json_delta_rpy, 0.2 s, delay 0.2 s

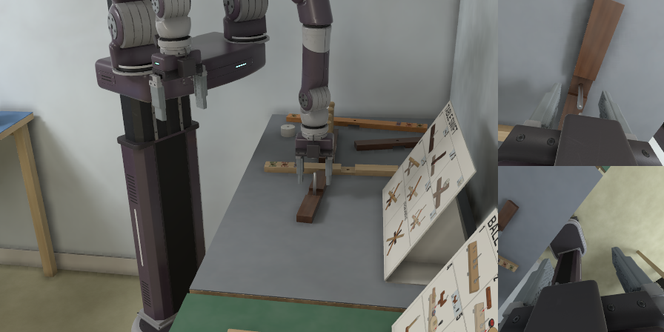R 291 -253 336, 0 0 -100, -10 -99 0, 94. L 375 103 61, 1 0 -100, -83 -55 -1, 62. Base. Camera 1244 -1006 739, -64 64 -41, 72 69 -4

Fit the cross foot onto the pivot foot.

{"right": {"position": {"x": 0.0, "y": 0.3, "z": 0.1}}, "left": {"position": {"x": -10.3, "y": 47.4, "z": 6.6}, "rotation": {"roll": 0.0, "pitch": 0.2, "yaw": 9.9}}}
